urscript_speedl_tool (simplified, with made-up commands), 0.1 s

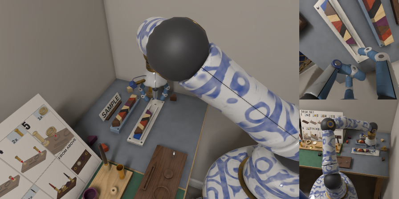R 10 522 564, 0 100 -4, -6 4 100, 48, tips 0 28 102, 30 17 147, -30 17 147. Base. Camera 606, -1 67 74, 100 2 0

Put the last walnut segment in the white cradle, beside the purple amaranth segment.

speedl(in_tool([-0.145, 0.071, -0.012, 0.19, -0.22, -1.88]), a=5)
rq_move(168)
set_thumb([0.000, 0.000, 0.000])
set_index([0.000, 0.000, 0.000])
set_middle([0.000, 0.000, 0.000])
set_base([0.000, 0.000, 0.00])
